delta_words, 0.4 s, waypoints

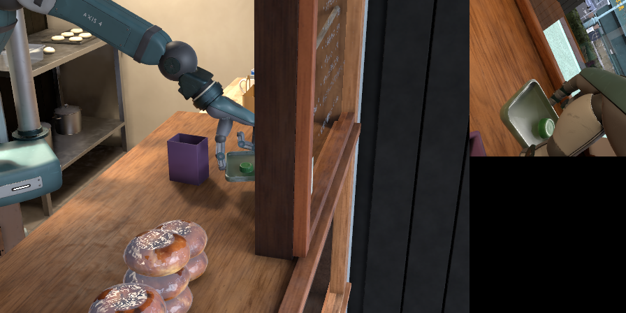R 11 483 1111, 6 97 -23, 100 -4 8, 47, tips 15 4 125, 15 88 126, 7 44 64. Camera 544, -1 39 92, 100 2 0

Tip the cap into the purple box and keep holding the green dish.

R left 20 up 53 away 10 tipaway 11 cw 13 tipright 3 close 15t501521499i501480499m500500499
